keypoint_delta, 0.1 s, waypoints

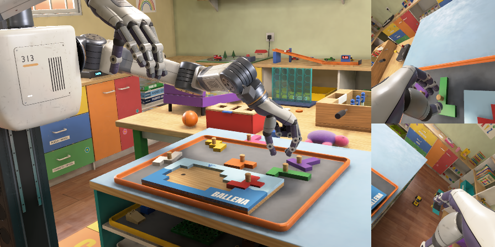R -96 92 737, 0 100 0, 80 0 -60, 96, tips 15 -12 123, 21 106 124, 4 106 125, -13 107 122, -28 104 102. L 224 352 980, -1 100 0, -100 -1 8, 22, tips 15 -28 125, 24 -65 126, 7 -65 126, -10 -40 66, -22 -39 60. Camera 431, -2 26 96, 100 6 0

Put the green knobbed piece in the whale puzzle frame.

R501500500 L512513509497500500506500500t500501499i500500500m500499499r500500500l500500500
